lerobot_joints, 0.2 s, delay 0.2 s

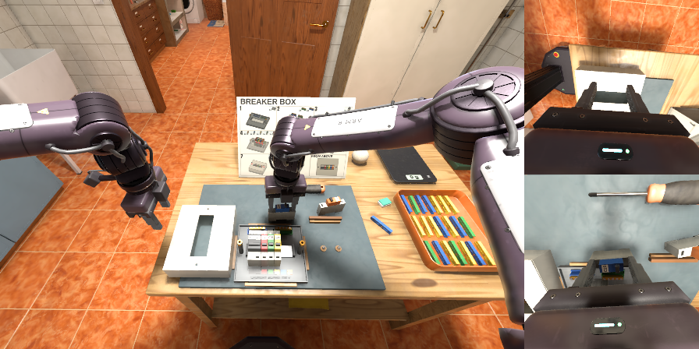R joints 104 10 -127 82 -57 18 -22, 523 -57 80, -1 1 -100, 8 -100 -1, 60. L joints 125 54 -130 117 -71 13 57, 430 262 173, 0 0 -100, 100 -1 0, 54. Torso joints 751. Base. Camera 136 2 651, 67 1 -74, 1 -100 0
{"right_j1.pos": 104.0, "right_j2.pos": 10.3, "right_j3.pos": -127.0, "right_j4.pos": 82.4, "right_j5.pos": -57.0, "right_j6.pos": 18.1, "right_j7.pos": -21.6, "right_grip.pos": 55, "left_j1.pos": 125.4, "left_j2.pos": 54.1, "left_j3.pos": -130.5, "left_j4.pos": 116.6, "left_j5.pos": -71.4, "left_j6.pos": 12.9, "left_j7.pos": 57.0, "left_grip.pos": 49, "t1.pos": 751.3, "forward.pos": 0.0, "left.pos": 0.0, "turn_left.pos": 0.0}

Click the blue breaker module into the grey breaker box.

{"right_j1.pos": 103.6, "right_j2.pos": 10.2, "right_j3.pos": -127.1, "right_j4.pos": 82.2, "right_j5.pos": -56.8, "right_j6.pos": 17.6, "right_j7.pos": -21.6, "right_grip.pos": 55, "left_j1.pos": 125.3, "left_j2.pos": 54.1, "left_j3.pos": -130.5, "left_j4.pos": 116.6, "left_j5.pos": -71.4, "left_j6.pos": 12.9, "left_j7.pos": 57.0, "left_grip.pos": 49, "t1.pos": 751.1, "forward.pos": 0.0, "left.pos": 0.0, "turn_left.pos": 0.0}
